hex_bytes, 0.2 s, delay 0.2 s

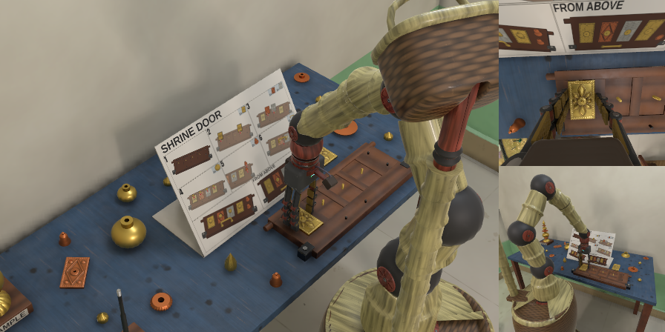R 134 1379 1290, 0 100 0, 69 1 72, 57. Base. Camera 1422, 0 69 73, 100 -1 0

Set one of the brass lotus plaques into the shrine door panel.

800800800800800800786800800800
